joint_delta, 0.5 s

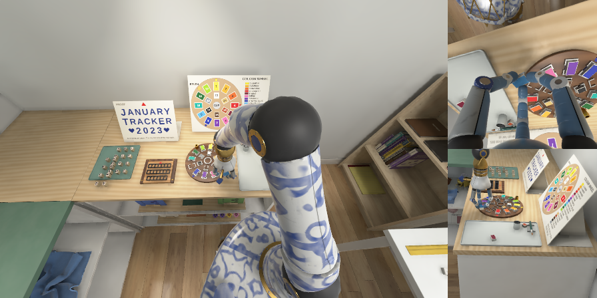R joints -53 31 -4 118 3 32 -23, 321 304 56, 0 -1 -100, 35 94 -1, 18, tips 0 -17 146, 14 8 145, -15 10 147. Torso joints 532. Base. Camera 6 178 745, 52 22 -82, 39 -92 0

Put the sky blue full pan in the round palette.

R400634504233503630567485t500506497i495498498m509493495 B500500500
